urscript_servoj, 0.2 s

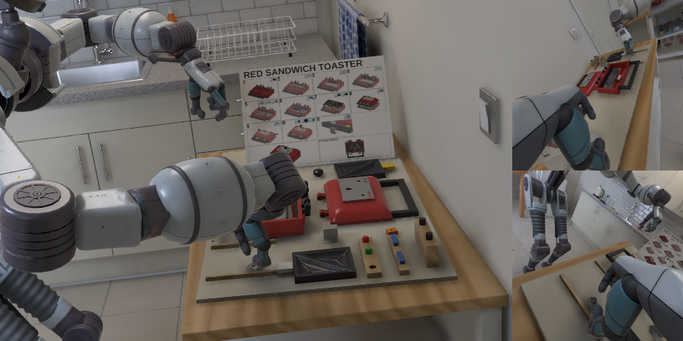R joints 93 59 -76 96 117 -78 -86, 630 -267 37, -2 6 -100, -43 90 6, 16, tips 24 32 133, 26 84 136, 9 54 93. L joints 107 91 -82 135 86 -51 4, 515 314 180, 0 0 -100, -75 66 0, 28, tips 24 -25 134, 24 -92 136, 9 -54 92. Torso joints 435. Base. Camera 740 -1639 754, -6 93 -35, 99 2 -11
servoj([1.6149, 1.0277, -1.3255, 1.6678, 2.0488, -1.3657, -1.5095]) # right
rq_move(220) # right
set_thumb([0.024, 0.032, 0.133]) # right
set_index([0.026, 0.084, 0.136]) # right
set_middle([0.009, 0.054, 0.093]) # right
servoj([1.8721, 1.5848, -1.4341, 2.3588, 1.5070, -0.8923, 0.0630]) # left
rq_move(195) # left
set_thumb([0.024, -0.025, 0.134]) # left
set_index([0.024, -0.092, 0.136]) # left
set_middle([0.009, -0.054, 0.092]) # left
set_torso([0.435])
set_base([0.000, 0.000, 0.0000])

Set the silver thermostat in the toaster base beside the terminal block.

servoj([1.6283, 0.9804, -1.3301, 1.6269, 2.0407, -1.4794, -1.6120]) # right
rq_move(221) # right
set_thumb([0.024, 0.031, 0.133]) # right
servoj([1.8720, 1.5851, -1.4343, 2.3584, 1.5079, -0.8914, 0.0622]) # left
set_index([0.024, -0.092, 0.135]) # left
set_base([0.000, 0.000, 0.0001])
